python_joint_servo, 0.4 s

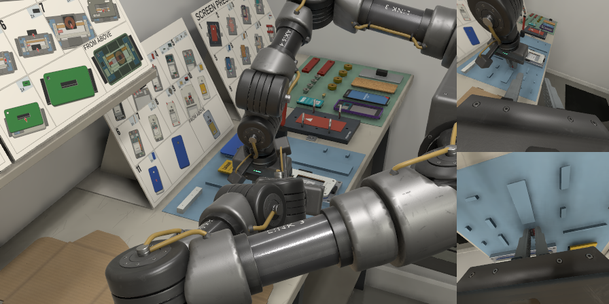R joints 101 2 -124 102 -70 6 -85, 468 -124 15, 1 -26 -97, 100 4 0, 10. L joints 73 43 -97 142 -17 -29 -102, 359 9 144, 20 -88 -44, -98 -22 0, 40. Torso joints 702. Base. Camera 17 1048 823, 36 -79 -49, -90 -43 4
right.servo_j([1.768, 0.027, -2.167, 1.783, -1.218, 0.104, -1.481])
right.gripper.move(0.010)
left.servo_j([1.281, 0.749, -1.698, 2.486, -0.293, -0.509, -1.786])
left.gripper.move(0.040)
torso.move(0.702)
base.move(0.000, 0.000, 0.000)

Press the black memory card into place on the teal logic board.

right.servo_j([1.815, 0.095, -2.132, 1.853, -1.210, 0.117, -1.485])
right.gripper.move(0.008)
left.servo_j([1.282, 0.746, -1.699, 2.487, -0.294, -0.512, -1.784])
